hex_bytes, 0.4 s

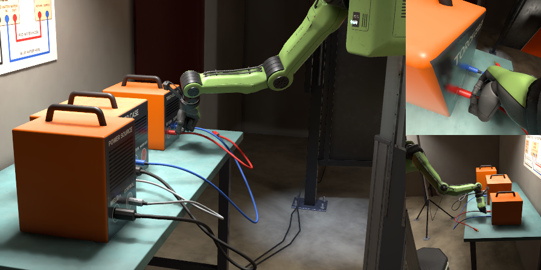R -76 541 1951, -33 94 -6, 32 17 93, 0, tips 16 36 107, 19 54 109, 7 45 63, -10 43 56. Base. Camera 588, 0 27 96, 100 -1 0

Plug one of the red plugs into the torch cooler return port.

800800800800800800D4E7EB6E28597C893E84B8007EC87C8007E6880800800800
